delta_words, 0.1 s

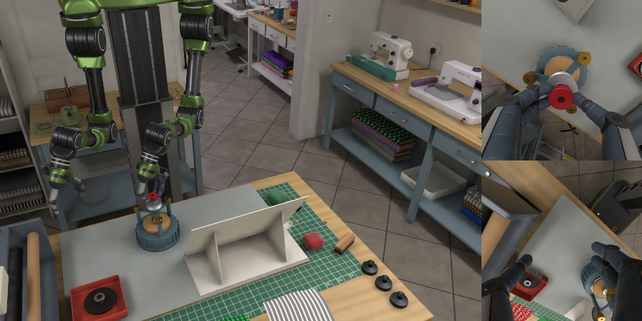R -610 900 1100, 0 100 1, 38 -1 93, 90, tips 0 -54 146, 12 53 146, -12 53 147. L -326 915 1155, 0 100 0, -54 0 -84, 28, tips 0 24 145, 12 -22 146, -12 -22 146. Base. Camera 1971, 0 55 83, 100 0 0

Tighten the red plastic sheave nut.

R right 0 open 1t500500500i500500500m500500500 L right 0 cw 31 close 16t500488496i500509497m500509498 B500500500
